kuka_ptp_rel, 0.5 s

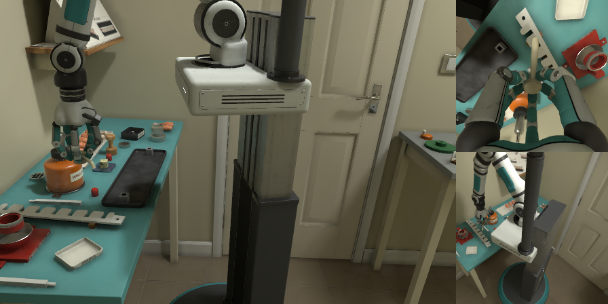R joints -3 31 132 2 17 18, 433 20 186, 1 1 -100, 96 -28 0, 28, tips 0 -21 146, 21 -6 146, 13 18 146, -13 19 146, -21 -7 146. Torso joints 911. Base. Camera 272 965 591, -23 -89 -40, -97 23 5

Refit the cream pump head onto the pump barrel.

PTP_REL {A1 13.56, A2 -2.90, A3 -8.13, A4 0.67, A5 11.26, A6 -39.79}
GRIP(13.6)
